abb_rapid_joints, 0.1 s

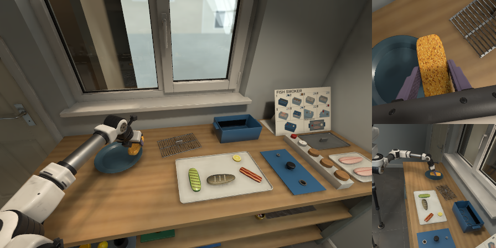R joints -80 89 86 94 98 65 -15, 808 289 109, 50 -1 -86, -2 -100 0, 50. Torso joints 641. Base. Camera 259 4 611, 83 4 -56, 5 -100 0
MoveAbsJ [-79.6,89.0,86.1,94.2,98.0,64.6,-14.8], vmax, fine, tool0;
g_MoveTo 49.6;
Set_torso [640.8];
Set_base [0.0,0.0,0.0];

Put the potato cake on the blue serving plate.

MoveAbsJ [-79.8,88.7,87.4,89.5,101.3,63.5,-20.3], vmax, fine, tool0;
g_MoveTo 48.5;
